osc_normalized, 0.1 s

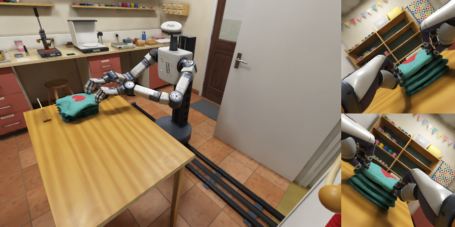R 764 -63 85, 71 17 -68, 67 15 73, 1, tips 17 38 125, 23 53 127, 6 54 127, -12 47 122, -28 49 109. L 763 70 85, 71 -16 -68, -66 15 -73, 0, tips 16 -37 125, 22 -52 126, 2 -50 126, -13 -47 121, -28 -49 109. Base. Camera 1049 1070 625, -57 -61 -55, -75 66 5

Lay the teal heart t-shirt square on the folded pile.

[-0.001, 0.001, 0.009, 0.000, 0.000, 0.000, 1.00, -0.016, -0.150, 0.069, 0.009, 0.116, 0.041, -0.002, 0.094, 0.022, -0.003, 0.057, 0.003, -0.006, 0.060, 0.006, -0.001, -0.001, 0.007, 0.000, 0.000, 0.000, 1.00, -0.016, 0.141, 0.066, 0.009, -0.116, 0.041, -0.004, -0.090, 0.025, -0.006, -0.076, 0.004, -0.006, -0.063, 0.006, 0.000, 0.000, 0.000]
